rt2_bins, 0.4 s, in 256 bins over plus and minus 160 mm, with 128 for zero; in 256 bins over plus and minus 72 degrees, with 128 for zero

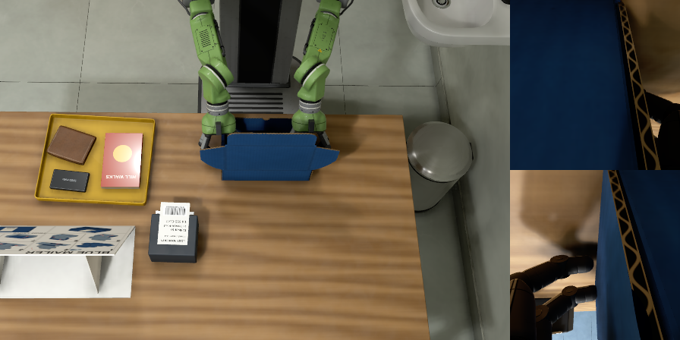R 532 -127 833, 59 5 -80, -4 100 3, 14, tips 19 -8 128, 18 22 128, -18 17 129, -18 -4 131. L 527 117 837, 60 1 -80, -3 100 -1, 5, tips 18 14 130, 18 -7 129, -18 -8 129, -18 13 129. Base. Camera 1239 -106 2399, -40 4 -92, 2 100 4

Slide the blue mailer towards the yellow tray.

0 128 127 128 128 128 128 225 128 128 128 128 128 128 128 128 128 128 128 128 128 127 128 128 128 128 255 128 128 128 128 128 128 128 128 128 128 128 128 134 74 128
